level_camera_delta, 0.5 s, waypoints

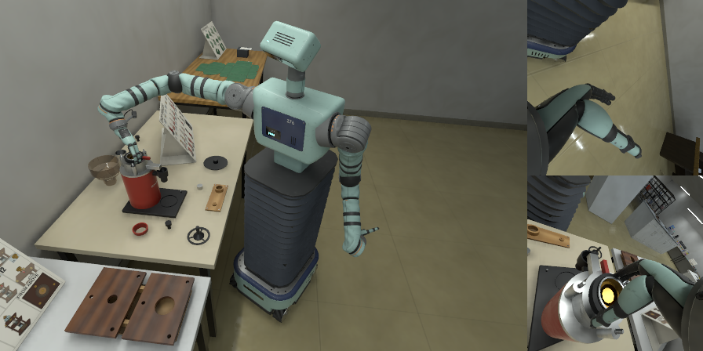R -487 660 935, 1 100 0, 63 0 -78, 75, tips 13 -5 105, 18 83 106, 3 82 105. L 550 981 868, 89 -7 46, 22 -82 -54, 81, tips 13 10 103, 18 -89 104, 3 -90 105. Base. Camera 1633, 3 62 79, 100 -5 0

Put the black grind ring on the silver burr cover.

R502480498500501500503t500499500m500504500 L500500500 B500500500
